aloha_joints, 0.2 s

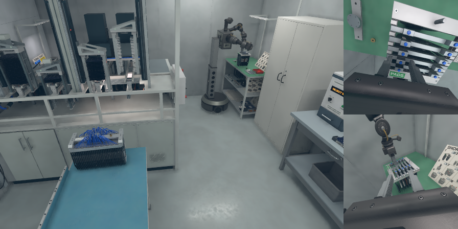R joints 78 69 -100 132 -7 4 -110, 440 -153 381, 30 91 -30, 95 -31 0, 42. L joints 110 13 -127 111 -53 8 5, 473 132 262, 0 0 -100, 1 -100 0, 45. Torso joints 943. Base. Camera -1268 -3736 1252, 8 86 -51, 99 -10 -1
[1.924, 0.231, -2.217, 1.945, -0.933, 0.132, 0.082, 0.41, 1.353, 1.201, -1.737, 2.305, -0.115, 0.071, -1.916, 0.38, 0.943, 0.000, 0.000, 0.000]

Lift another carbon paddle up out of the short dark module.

[1.903, 0.229, -2.223, 1.939, -0.927, 0.112, 0.077, 0.41, 1.353, 1.201, -1.737, 2.306, -0.114, 0.071, -1.916, 0.38, 0.943, 0.000, 0.000, 0.000]
